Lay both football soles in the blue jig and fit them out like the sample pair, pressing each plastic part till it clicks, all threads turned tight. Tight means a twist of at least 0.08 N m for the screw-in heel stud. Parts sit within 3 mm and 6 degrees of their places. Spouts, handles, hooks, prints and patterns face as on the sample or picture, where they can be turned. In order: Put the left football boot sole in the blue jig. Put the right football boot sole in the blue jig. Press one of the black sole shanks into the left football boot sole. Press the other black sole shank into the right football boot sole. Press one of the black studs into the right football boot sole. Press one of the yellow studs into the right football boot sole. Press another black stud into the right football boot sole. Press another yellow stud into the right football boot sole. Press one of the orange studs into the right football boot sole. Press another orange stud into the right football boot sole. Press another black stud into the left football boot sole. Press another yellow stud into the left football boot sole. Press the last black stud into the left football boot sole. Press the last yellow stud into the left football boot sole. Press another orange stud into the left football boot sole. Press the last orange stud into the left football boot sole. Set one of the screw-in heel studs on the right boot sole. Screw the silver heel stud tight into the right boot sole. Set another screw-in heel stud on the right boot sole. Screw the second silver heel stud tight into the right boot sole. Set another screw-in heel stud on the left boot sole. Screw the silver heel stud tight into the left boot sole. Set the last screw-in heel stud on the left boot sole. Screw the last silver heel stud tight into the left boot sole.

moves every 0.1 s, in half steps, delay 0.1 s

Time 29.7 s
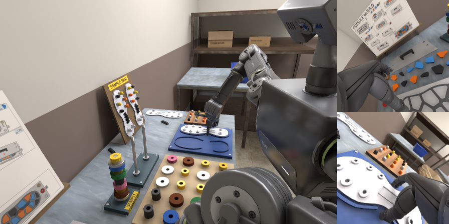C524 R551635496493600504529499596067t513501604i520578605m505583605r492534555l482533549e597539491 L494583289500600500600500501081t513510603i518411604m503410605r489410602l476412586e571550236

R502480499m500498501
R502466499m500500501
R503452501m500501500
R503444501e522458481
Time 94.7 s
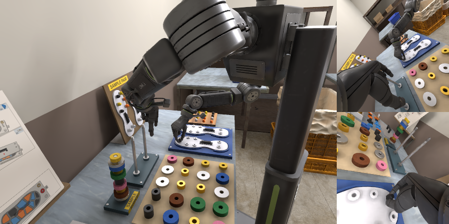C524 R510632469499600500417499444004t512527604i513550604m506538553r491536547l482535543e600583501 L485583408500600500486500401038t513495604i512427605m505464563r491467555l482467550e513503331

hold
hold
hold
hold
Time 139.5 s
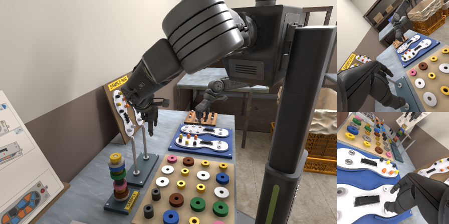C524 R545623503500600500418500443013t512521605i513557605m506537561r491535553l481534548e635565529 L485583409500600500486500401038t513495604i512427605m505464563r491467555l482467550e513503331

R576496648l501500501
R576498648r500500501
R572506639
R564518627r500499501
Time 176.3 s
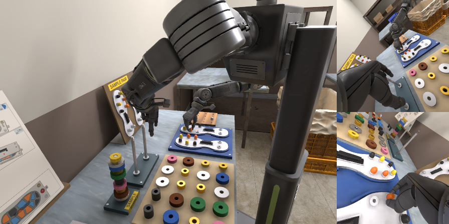C524 R526632495498600500417499444004t512527603i514550604m505538553r492536547l482535542e615573524 L485583408500600500486500401038t513495604i512427605m505464563r491467555l482467550e513503331

R505530502
Ri505474487
hold
hold
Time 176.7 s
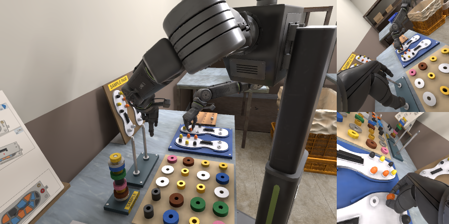C524 R526633495498600500417499444004t512527604i514549603m505538553r492536547l482535542e615573524 L485583408500600500486500401038t513495604i512427605m505464563r491467555l482467550e513503331

R505518502t502517495i502486495
R505506502t500499500i500499500
R503504503i500501500
R503502503t500498500
R503494503t501498500i500501500
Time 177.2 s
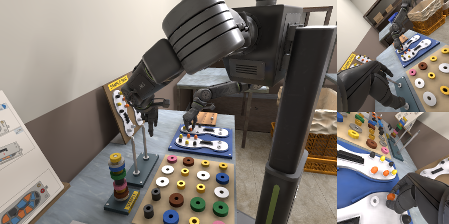C524 R526633495499600500417499444007t511525604i513551604m505538553r492536547l482535542e615573524 L485583408500600500486500401038t513495604i512427605m505464563r491467555l482467550e513503331

R505488502i500501500
R504480500t501499500
R503472503
R504464514
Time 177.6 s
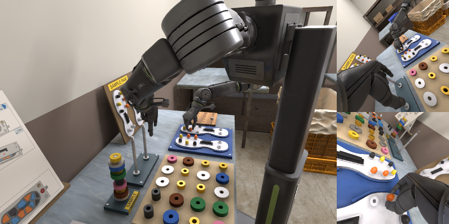C524 R526632495500600500417500444009t512523604i513553604m505538553r492536547l482535542e616573525 L485583409500600500486500401038t513495604i512427605m505464563r491467555l482467550e513503331

R505458531
R510462563t500498500i500502500m500499504r500500501l500499501
R514468597i500503501m500499506r500498505l500499504
R517480624m500499506r500499504
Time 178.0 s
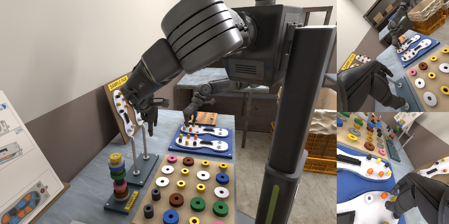C524 R527626500499600500417500444010t512523604i513553604m505537554r492536547l482535543e617570528 L485583409500600500486500401038t513495604i512427605m505464563r491467555l482467550e513503331

R519486642t501499501i500502501m500498504l501499505
R518492651i499501501m500499503r500500502
R520494655m500500502l500499503
R520496655i499501500r500500502
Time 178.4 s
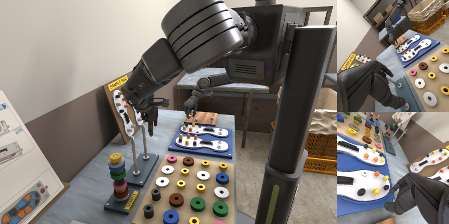C524 R529623521500600500418500443013t512521604i513557605m505535560r492535552l482533548e619563536 L485583409500600500486500401038t513495604i512427605m505464563r491467555l482467550e513503331

R520500651m500501501r500500502
R517512634m500501501
R514524616
R512538582r500500501
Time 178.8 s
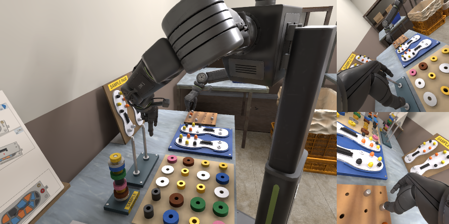C524 R532623545499600499417499443014t513521605i512558605m505536562r492534554l482532550e618559540 L485583409500600500486500401038t513495604i512427605m505464563r491467555l482467550e513503331

R509544551
R506538524r500499501
R502528510
hold
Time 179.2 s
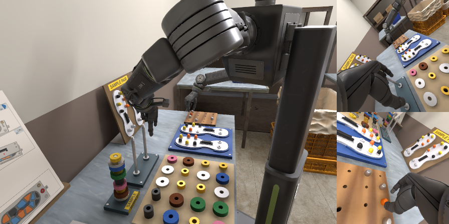C524 R533630556499600499417499444014t513521605i512558605m505536562r492534555l482532550e613560540 L485583409500600500486500401038t513495604i512427605m505464563r491467555l482467550e513503331

hold
R503502501
hold
hold
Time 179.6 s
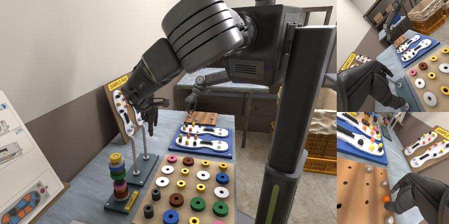C524 R533632556499600500417499444014t513521605i512558605m505536562r492533555l482532550e611561539 L485583409500600500486500401038t513495604i512427605m505464563r491467555l482467550e513503331

hold
R502508499499500498500
R502518499t500502500i500497500
R502522499t501505499i501496499
R502522499t500503500i500498500
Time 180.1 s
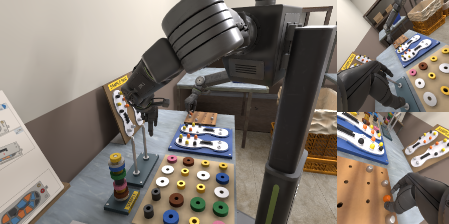C524 R533633556500600500417500444013t513521605i512558605m505536562r492533555l482532550e610561539 L485583409500600500486500401038t513495604i512427605m505464563r491467555l482467550e513503331

R502516499t500505500i500496500
R502512499
Ri501496500
Rt500504499i501497499
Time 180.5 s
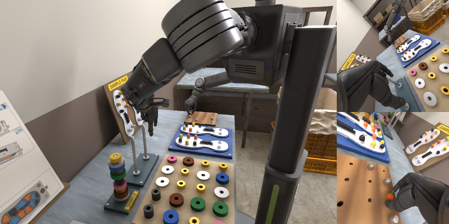C524 R533636556500600500417500444007t513525605i513554605m505536562r492533555l482532550e609562538 L485583409500600500486500401038t513495604i512427605m505464563r491467555l482467550e513503331

Rt500509497i501492497m500500498r500501498l501501499
Rt501514495i501488496m500500497r500500497l501501498
R502498499
R501488497m500500497r500500498l500500498
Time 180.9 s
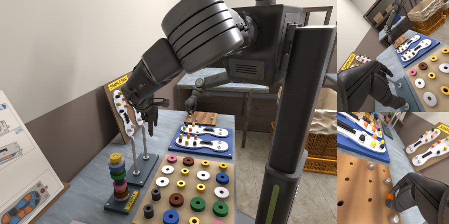C524 R533636556500600500417500444005t513527604i513551605m505537560r492534553l482533548e608562538 L485583409500600500486500401038t513495604i512427605m505464563r491467555l482467550e513503331

R501470493r500500498l500500498
R502448484m500500497r500500498
R505436452i502489496r500500498l500500498
R507434416
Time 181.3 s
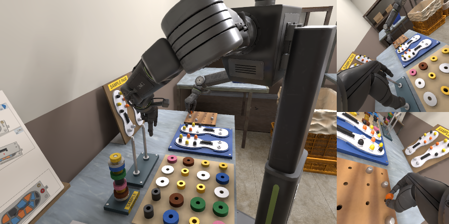C524 R533632556500600500417500444004t513528604i513552605m506537557r492534551l482533546e611561539 L485583409500600500486500401038t513495604i512427605m505464563r491467555l482467550e513503331

R506450379500500500500m500500498r500500498l500501498
R508468354
R509482341
R509490337t502512497m500501498r500501499l500501499
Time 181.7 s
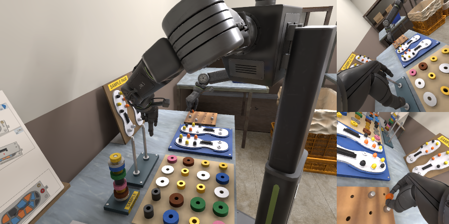C524 R534623537501600501417501444004t513528604i513552605m506537555r492534549l482534544e620560539 L485583409500600500486500401038t513495604i512427605m505464563r491467555l482467550e513503331

R508492335
R508496339
R507500351r499501499l500500499
R508510368
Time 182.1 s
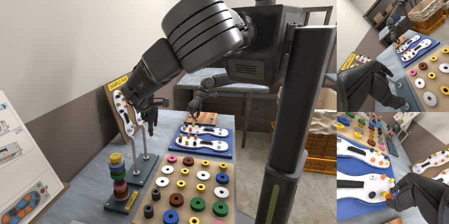C524 R535623511501600501417501444005t513528604i513552605m506538553r492535548l482535543e624563535 L485583409500600500486500401038t513495604i512427605m505464563r491467555l482467550e513503331

R506522399
R504532430
R504530463
R504524483
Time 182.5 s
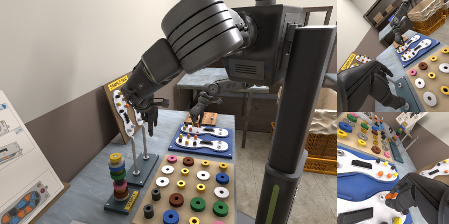C524 R535625496501600500417501444005t513528604i513552605m506538553r491535547l482535543e624569528 L485583409500600500486500401038t513495604i512427605m505464563r491467555l482467550e513503331

R502514495
hold
hold
hold
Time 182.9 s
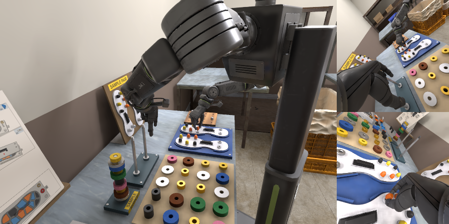C524 R535629493501600500417500444005t513528604i513552605m506538553r491535547l482535543e624571526 L485583409500600500486500401038t513495604i512427605m505464563r491467555l482467550e513503331

hold
R503504501t502520492i503482493r500501500l500500501
R503508501501500502500t504528486i505474487
R503512501t504528486i505473487
R503512501t504528486i506472486l501500500
R503512501r500500499
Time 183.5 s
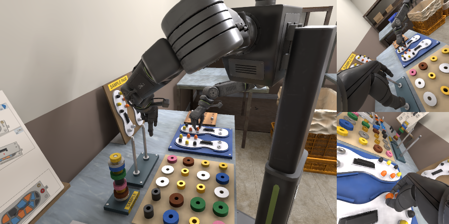C524 R536630494500600500417500444003t514529604i513552605m506538553r491536548l481535543e624571526 L485583409500600500486500401038t513495604i512427605m505464563r491467555l482467550e513503331

R503512501t503528486i506471485
R503516501t504529485i506470484
R502518499
R502522499t504530485
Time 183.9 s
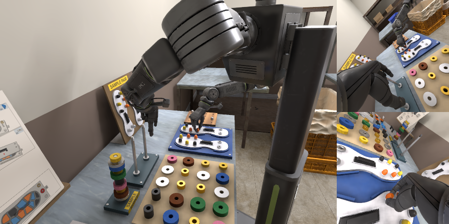C524 R536631494500600500417500444003t514529604i513552605m506538553r491536547l482535543e624571525 L485583409500600500486500401038t513495604i512427605m505464563r491467555l482467550e513503331

R502528499
R503532501
R504534500
hold
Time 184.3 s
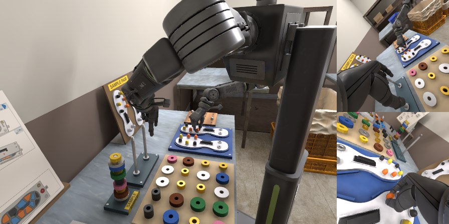C524 R535632494499600500417499444003t513528604i513551604m506538553r491536547l482535543e623571525 L485583408500600500486500401038t513495604i512427605m505464563r491467555l482467550e513503331

R504532500
hold
Ri505474486
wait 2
R504520500t501517494i502486495
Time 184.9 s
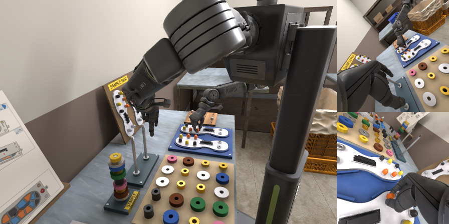C524 R535632494498600500417498444003t513528604i514549603m506538553r491536547l482535543e623571525 L485583408500600500486500401038t513495604i512427605m505464563r491467555l482467550e513503331

R504508500t500501500i499500500
R504506500t500499500i500501500
R504504500t500499500i500502500
R504498500t501499500i500503501
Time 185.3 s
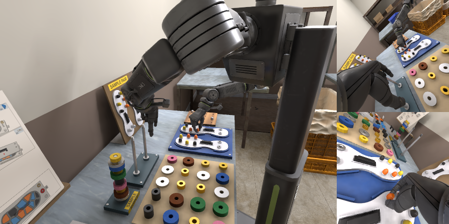C524 R535632494499600500417499444005t513526604i514549603m506538553r491536547l482535543e624572525 L485583408500600500486500401038t513495604i512427605m505464563r491467555l482467550e513503331

R504492500t501498500i500504501
R504484500t501497500i500505501
R503474501
R503458501t500499500i500501500
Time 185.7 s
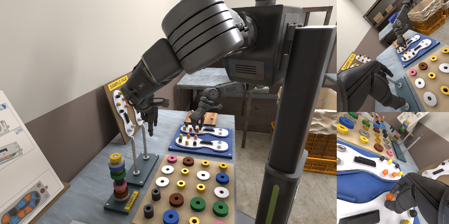C524 R536631493500600500417500444010t514523604i514554604m506538553r491536547l482535543e624571525 L485583409500600500486500401038t513495604i512427605m505464563r491467555l482467550e513503331

R503448501t499498500m500499503r500500501l500500501
R503456501i499501501m500499506r500499503l501498503
Ri499502501m500499506r500497504l500498504
Ri499502501m500500505r500499505l500499502
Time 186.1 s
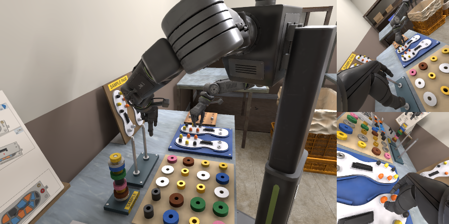C524 R536625494500600500417500444011t513522604i513555604m506537556r491535548l482535544e625570527 L485583409500600500486500401038t513495604i512427605m505464563r491467555l482467550e513503331

Rm500500504l500500501
Ri500501500m500500502r500500503l500500501
Rm499500502
R502498499r500500502l500500501e495492513
Rl501500501e485478535
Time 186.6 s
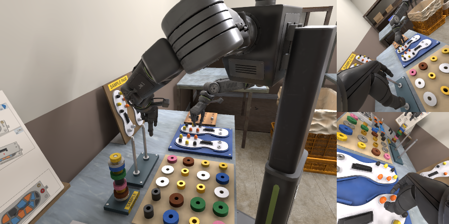C524 R536623494500600500417500444013t513521604i513557605m506536561r492534554l482533547e625570527 L485583409500600500486500401038t513495604i512427605m505464563r491467555l482467550e513503331

R500498500l501500501e477464552
Rl500500501e469454559
Rl500500501e467450558
Rl500500501e466452552
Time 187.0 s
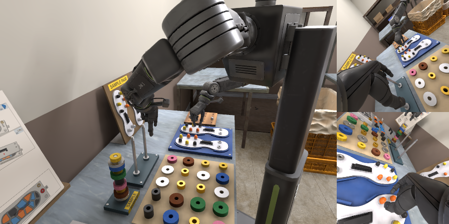C524 R535623494500600501417500444013t513521604i513557605m505536562r492534555l482533548e622565534 L485583409500600500486500401038t513495604i512427605m505464563r491467555l482467550e513503331

hold
R504500500l500500501
hold
hold
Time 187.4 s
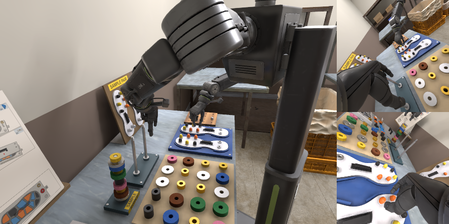C524 R535623494500600500417500444013t513521604i513557605m505536562r492534555l482533549e618559540 L485583409500600500486500401038t513495604i512427605m505464563r491467555l482467550e513503331

hold
Rl501500500
hold
Rt500498501i500504501m500500502
Rt499490502i500513502m500502514
Rt500479501i502521501m499516533
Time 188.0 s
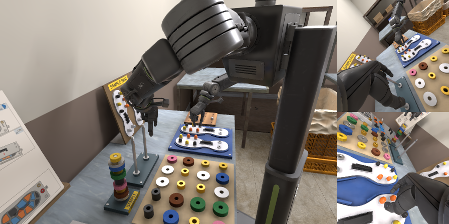C524 R536623494500600500417500444016t513520605i513560606m505536564r492534555l482533550e618559540 L485583409500600500486500401038t513495604i512427605m505464563r491467555l482467550e513503331

Rt500473499i505524499m498544539
Rt500478497i505519497m500547528
Ri505511498m502537510
Rm502518500
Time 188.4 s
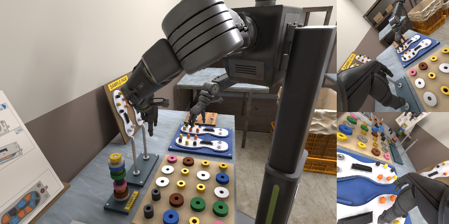C524 R536623494500600500417500444077t512493604i517586605m504578606r492534555l482533550e618559540 L485583409500600500486500401038t513495604i512427605m505464563r491467555l482467550e513503331

hold
hold
R503498523t500506501i500496501m500498500
R506498548t500512501i500490501m500492500
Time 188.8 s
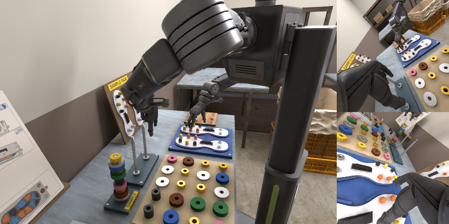C524 R536623494500600500417500444081t512490603i520589604m505589605r492534555l482533550e618559540 L485583409500600500486500401038t513495604i512427605m505464563r491467555l482467550e513503331

R508498582t500515501i500486501m500488500
R511496609t500513500i500488500m500488500
R510496631498500501500t500512500i500489500m500488500
R512500641t500513500i500489500m500488500
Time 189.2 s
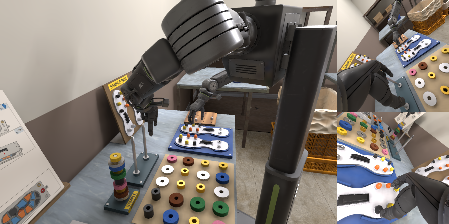C524 R537623507500600500418500443057t512506604i520574605m505576605r492534555l482533550e619554544 L485583409500600500486500401038t513495604i512427605m505464563r491467555l482467550e513503331

R510510638t500509500i500489500m500488500
R509522620i500493500m500488500
R507536586t500503500i500494500m500495500
R506542554t500503500m500496500
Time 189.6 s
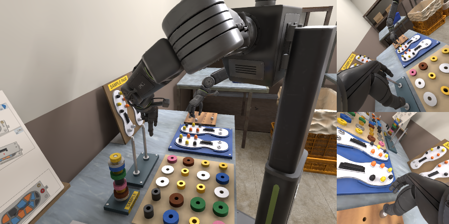C524 R538625528500600499417499444033t512516604i520562606m505562605r492534555l482533550e621547548 L485583409500600500486500401038t513495604i512427605m505464563r491467555l482467550e513503331

R505538526t501500500i500499500m500499500
R502528510t501508499i500495499m500494499r500500499
Rt500502500i501500500m500499500r500500501
Rt500507499i500497499m500497499r500499500
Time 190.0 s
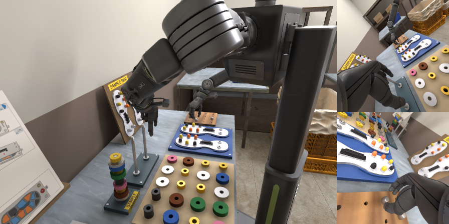C524 R538631533500600499417499444024t513521604i520558605m505558605r492534555l482533550e620550547 L485583409500600500486500401038t513495604i512427605m505464563r491467555l482467550e513503331

R502502499t500498500i500502500m500502500r500500501
hold
hold
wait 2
R503508501
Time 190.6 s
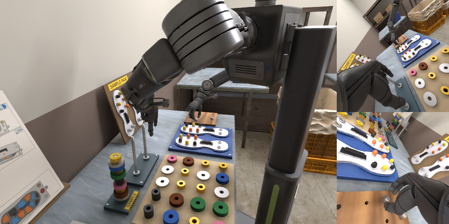C524 R538632533500600499417499444027t513520604i520559605m505559605r492534556l482533550e619550547 L485583409500600500486500401038t513495604i512427605m505464563r491467555l482467550e513503331

R504516500502500499500t500502500i500498500m500498500e491502500
R504522500t500503500i500499500m500499500r500500499
R502522499t500501500i500499500
R502518499t500504500i500496500m500496500
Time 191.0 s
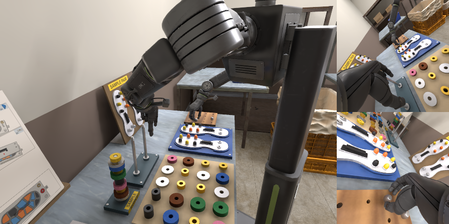C524 R538634533500600500418500443024t513522604i520558605m505558605r492534555l482533550e619550547 L485583409500600500486500401038t513495604i512427605m505464563r491467555l482467550e513503331

hold
R502504499i500496500m500496500
Rt500503500i500496500m500496500
Rt500504500i500496500
Rt500504499i500498499m500499499
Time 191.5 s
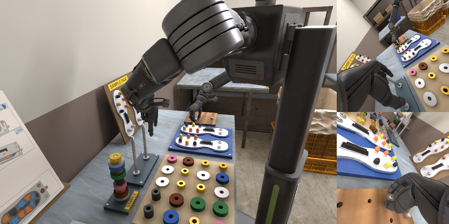C524 R538636533500600500417500444017t513524604i520554605m505553605r492534555l482533550e618551546 L485583409500600500486500401038t513495604i512427605m505464563r491467555l482467550e513503331

R503498501t500509498i499497499m500498499r500500498l500500498
R502488499t501513496i499496498m500496498
R502470495500498500500r500500497
R505448482500490500500i499494499m500494498l501500498
